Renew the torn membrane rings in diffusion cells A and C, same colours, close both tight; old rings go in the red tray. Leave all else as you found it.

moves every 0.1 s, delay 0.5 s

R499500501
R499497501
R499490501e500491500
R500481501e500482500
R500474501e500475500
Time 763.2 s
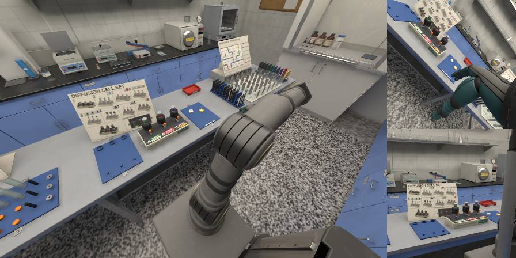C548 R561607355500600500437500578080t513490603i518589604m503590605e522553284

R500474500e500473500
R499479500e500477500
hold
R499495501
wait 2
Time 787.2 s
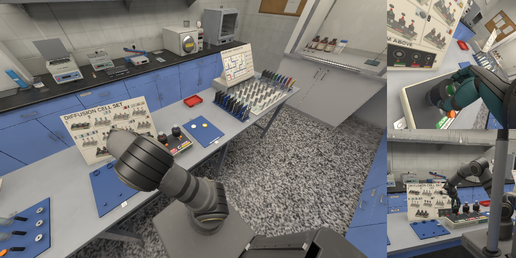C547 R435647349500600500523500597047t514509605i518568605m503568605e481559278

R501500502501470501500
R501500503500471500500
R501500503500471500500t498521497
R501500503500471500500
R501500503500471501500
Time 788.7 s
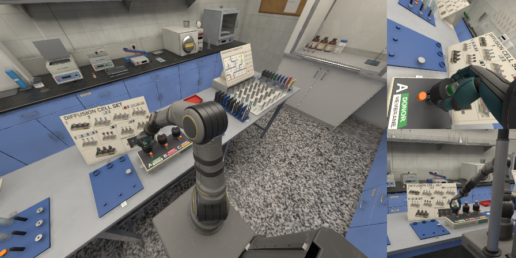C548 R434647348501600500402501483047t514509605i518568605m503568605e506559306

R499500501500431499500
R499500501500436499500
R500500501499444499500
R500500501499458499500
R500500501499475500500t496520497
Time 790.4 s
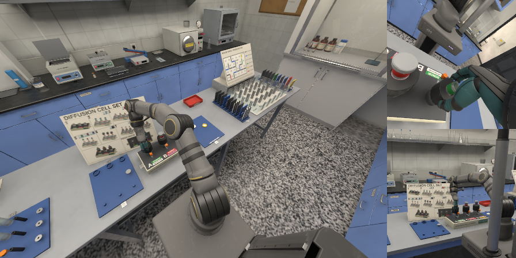C548 R434647348500600500524500403048t512509605i519570606m503570606e486587326

R501499500499567501500t501497500i499502500
R501499500499570501500
R501499501499570501500t501500500
R501499501500570500500
R501500501500570500500
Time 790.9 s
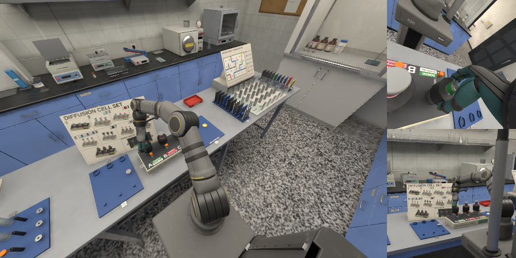C548 R434647348500600501473501404058t511504605i518575606m503575606e495579325

R502500501500570500500
R502500501500568501500
R502500501500559501500
R502500501501548500500
R501500501501541500500
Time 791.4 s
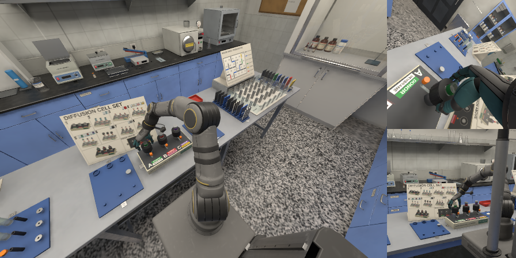C548 R434647348501600500405501469060t512503605i518576606m503575606e507563311

R500499500501536500500
R499498500500533501500
R499498500500531501500
R499498500500529501500
R499498501501529500500
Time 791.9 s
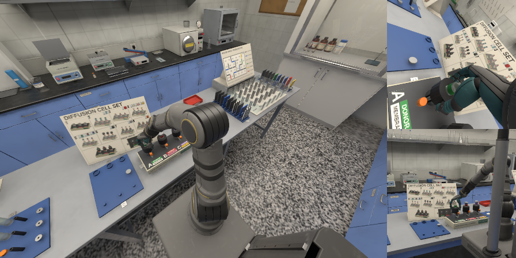C548 R435648348501600500410501543060t512503605i518576606m503575606e504555294

R500499501501534500500
R500499502501544500500
R500498503501555500500
R499497503502563500500
R499498502502567499500
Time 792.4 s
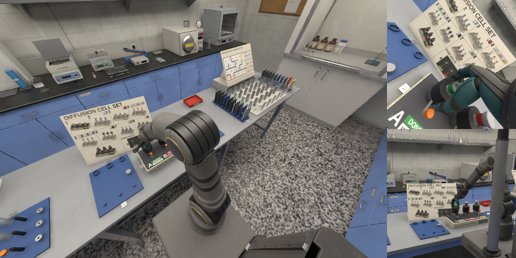C548 R435648348500600499442501581060t512503605i518576606m503575606e497554285

R500499500501569499500
R500501499500569499500
R500501499499569500500
R500502498499569500500
R500502499499569500500
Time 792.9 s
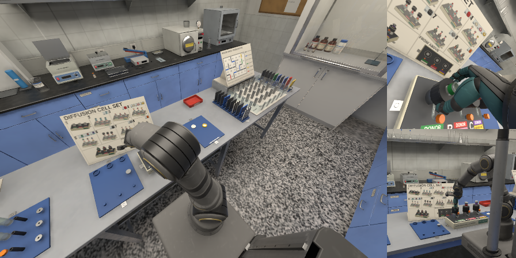C548 R434647349499600499503501600060t512503605i518576606m503575606e484558279

R500502499499567500500
R500501499499561500500
R500501499498550500500
R500501500498532500500
hold
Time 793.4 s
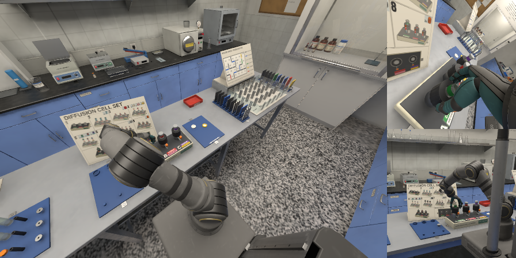C548 R435647349499600501590500544060t512503605i518576606m503575606e465572283

hold
R501500500
hold
Rm500499500
Rt500504500i500497500m500495500
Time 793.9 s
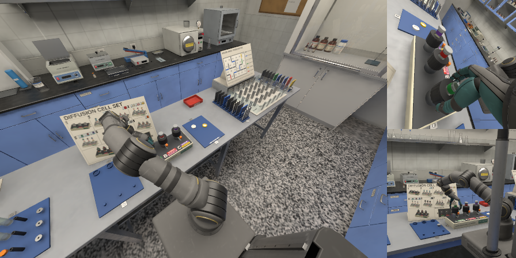C548 R434647348500600501598500483060t512503605i518576606m503575606e460583294

R501500501500499500500
R501500500500498500500t500504500i500497500m500495500
R501500500500496500500t500504500i500496500m500495500
R500499500500491500500t500504500m500495500
R500499500500484500500t500504500i500496500m500500499
R500499499500469500500t500500499i500501500m500499500
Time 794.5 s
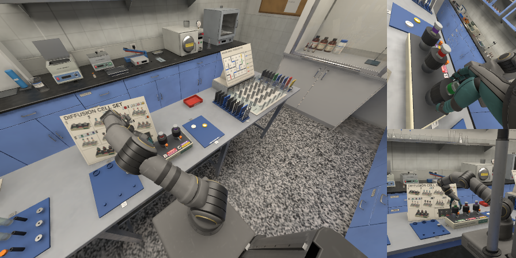C548 R435647348500600500598500480055t513505605i518574606m503572606e460583294

R501499500500453500500t500507500i500496500m501496499
R502499500500440500500t500515499i500491499m501493499
R502499500500433500500t501519498i500487499m501492499
R502499501500431500500
R502499501500431500500t501521497i499487499m500491499
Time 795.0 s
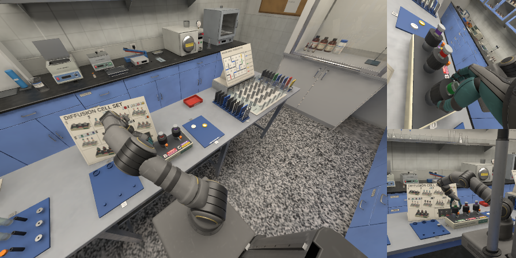C548 R435647348500600500600500498050t513508605i518571606m503570605e460581291

R501499501500431500500i499488498
R501500501500431500500m500492498
R501500501500431500500
R501500501500432500500
R501500501500441501500
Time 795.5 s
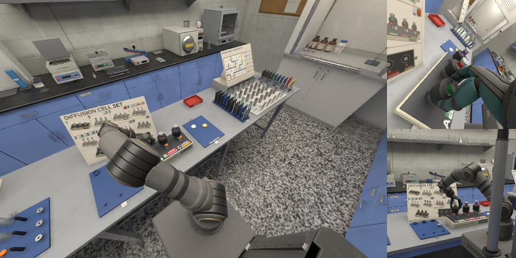C547 R435647348500600500563500578046t513509605i518568606m504568605e473565279

R501500501500453501500
R501500502500463501500
R501500502500469501500
R501500503500471500500t499519497
R501500503500472500500
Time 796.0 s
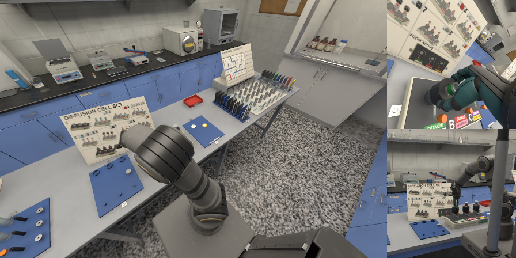C548 R435647348501600499480501598046t514509605i518569605m503567605e491555281

R501500503500471500500
R501500503500471501500
R500499503499471502500
R500500503499465502500
R499499503498453501500
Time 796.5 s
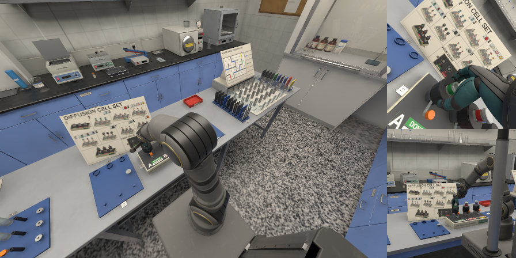C548 R435647348501600500433501574046t514510605i518569605m503568605e499554287

R499499503498442501500
R499499503498435501500
R499499502498432502500t498520497
R499499502498431501500
R499499502498431501500
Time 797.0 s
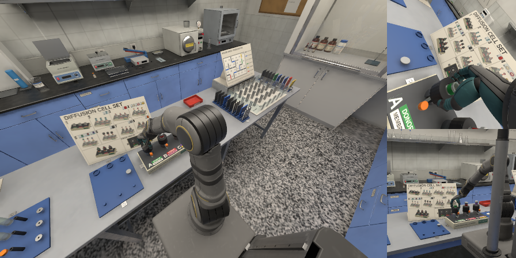C547 R435647349502600501407501537046t514510605i518569605m503568605e505555297

R499499502499431500500
R499500501499432500500
R499500501499432500500
R500500501499436500500
R501500501499443499500
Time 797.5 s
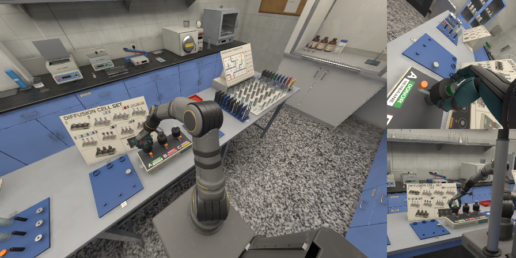C548 R434647348501600501415501447046t514509605i518569605m503567605e503567316

R501499501499457499500t497520496
R501499502499474499500
hold
hold
hold
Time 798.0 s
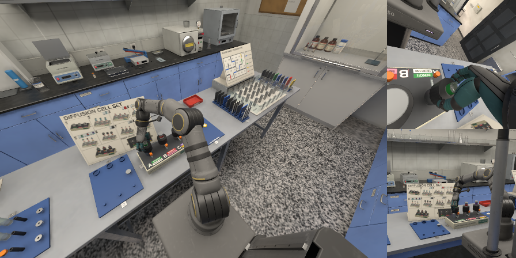C548 R434647348499600501495501400046t514509605i518569605m503567605e490583326

hold
R500499501499502500500t499511499i500493500m500495500
R500500501499504500500t500501500i500499500m500499500
R500500501499510500500t500499500i500501500m500501500
R501500500500520500500t500498500i500501500m500501500
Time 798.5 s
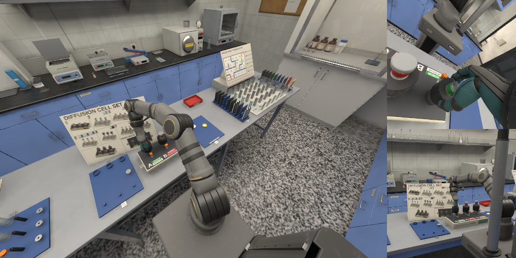C548 R434647348500600501526501403046t512510604i518569605m503568605e486586326

R501499501500537500500t500498500i500502500m500502500
R501499501500553500500t500498500i500502500m500503500
R501499501499564500500t501494500i499505500m500505500
R501499500499569500500t501496500
R501499500499571501500i500502500
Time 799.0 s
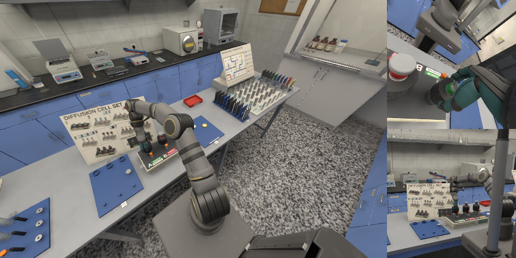C548 R434647348500600500517501401050t512508604i518571605m503570606e487585326

R502499501499571501500e526457460
R502499501499571501500i500499500
R502499502499571501500
R502500502500571501500
R502500501500569500500
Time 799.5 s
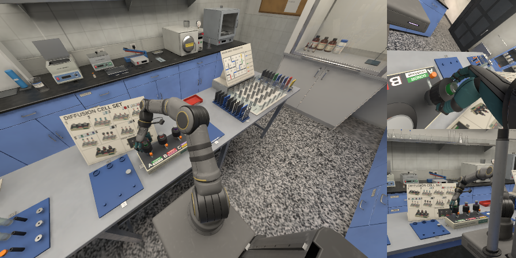C548 R434647348500600501430501429060t513503604i518576605m503575606e501572320

R502500501500559500500
R501499501500548501500
R500499501500539501500
R500499501501535501500
R499499500501532500500
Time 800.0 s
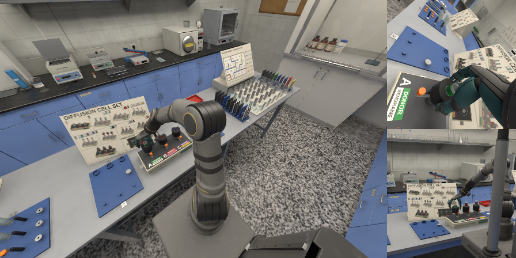C548 R434647348501600500402501520059t513503604i518575605m503575606e505557301

R499498500500531501500
R499498500500530501500
R500498501500530500500
R500499502501533500500
R499498503501545499500
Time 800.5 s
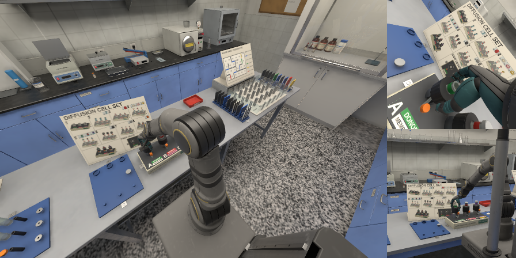C548 R435647348501600500427501568059t513503604i518575605m503575606e501554289

R499498503501557500500
R499498503502566500500
R500498501502570500500
R500499500501571499500
R500500499500571499500
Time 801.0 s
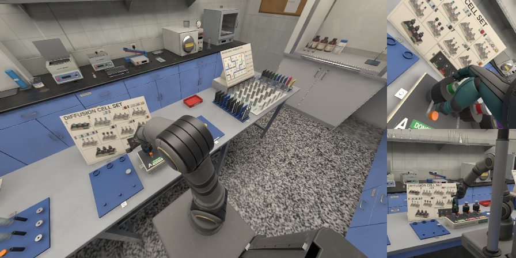C548 R435647348500600498462502592059t513503604i518575605m503575606e494554282

R500502498499570499500
R499502498499569500500
R499502498499563500500
R499502499499552500500
R500502499498534500500
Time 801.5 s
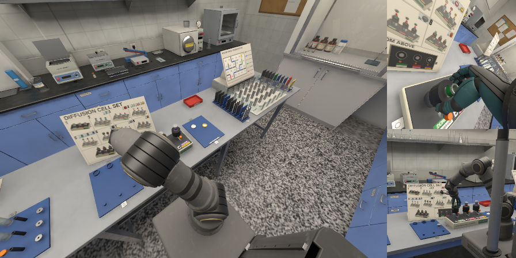C548 R435646349499600501563500578059t513503604i518575605m503575606e475563279

hold
R501500500499506500500
hold
hold
Rt500501500i500499500m500499500
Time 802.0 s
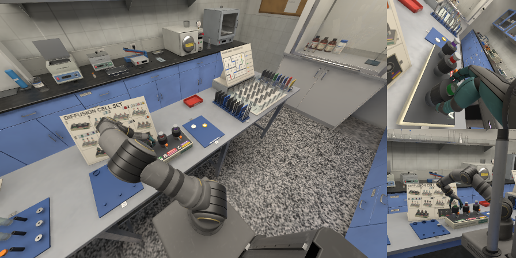C548 R435647348500600501599500514059t513503604i518575605m503575606e462577287

Rt500506500i500495500m500495500
R501500500500499500500
R501500500500497500500t500506500i500495500m500495500
R501500500500494500500t500505500i500495500m500495500
R501500499500488500500t499500500i500499500m500495500
R501500499500480500500t500501500m500499499
R501499499500463500500t500509500i500495500m500498499
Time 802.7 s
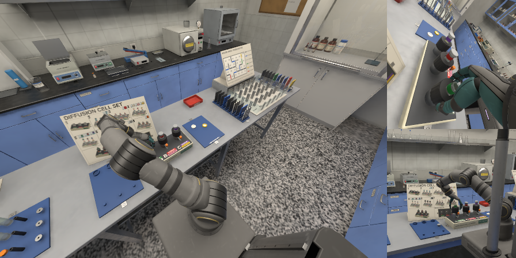C548 R435647348500600500599500511054t513506604i518573605m503573606e461578289

R502499500500447500500t500517498i500490499m501496499
R502499501500435500500t501521497i500486499m501494499
R503499501500430500500
R502499502500428500500t501521497i499486498m500493499
R502499502500428500500
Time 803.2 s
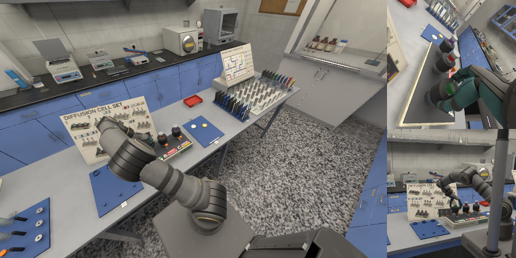C548 R435647348500600500594500533049t513508604i518570605m503569605e464574285

R502500502500428500500m500494499
R501500502500431500500i500488498
R501500501500442500500
R501499502500455500500
R501500502500464501500
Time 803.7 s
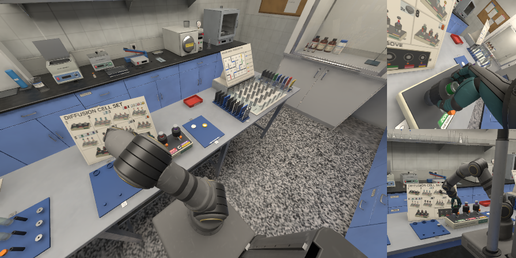C547 R435647348500600500526500597046t513509605i517568605m503567605e482559279

R501500502500469501500
R501500503500470500500
R501500503500470500500
R501500503500470500500
R500500503499469501500t499520497i499486499
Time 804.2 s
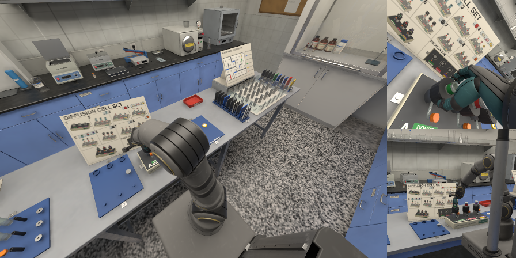C548 R435647348501600499449501586046t514510605i518570605m503568605e496554283

R500499502499469501500
R499499502499461501500
R498499502499448501500
R498499502498437502500t498519497i500485498
R498499502498431502500
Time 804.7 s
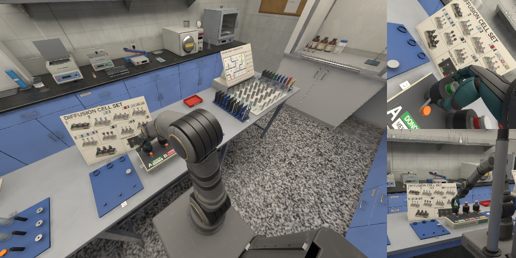C547 R435647349501600501420501560046t515510605i518570605m503568605e502554291

R498499502498429501500
R498500502499428501500
R499500501499428500500
R499500501499428500500
R499500500499428499500
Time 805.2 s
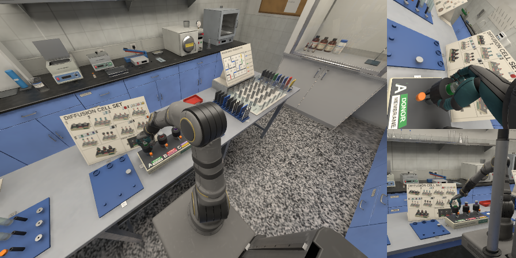C548 R434647348501600501401501486046t513509605i518569605m503567605e505559305

R500500500499429499500
R501499501499438499500
R503499501499453499500
R503498501499470499500
hold
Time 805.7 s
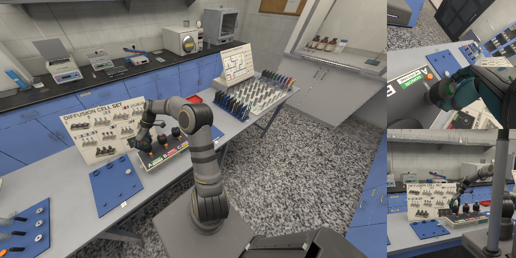C548 R434646348500600501452501412046t514509605i518569605m503567605e496576323

hold
hold
hold
R501493501t502521496
R501486501500501500500
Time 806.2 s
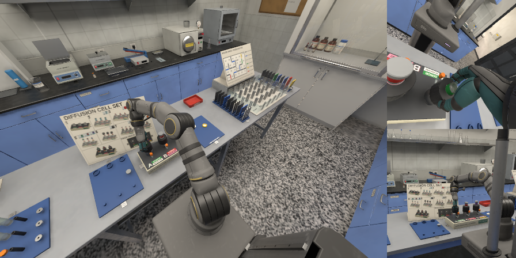C548 R434646348500600500522500403046t512509605i518569605m503568605e485586325

R501480500500508500500
R500480500500518500500
R500485500500536500500t503520497
R500492500500552500500
R501496500500564500500
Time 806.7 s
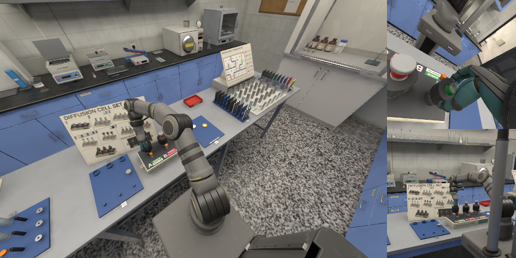C548 R435645348500600500525500403046t511510605i518569605m503568605e485585325

R501498500499570501500
R501499501499572501500
R502499501499570501500
R502493501499558500500
R502486501500543500500
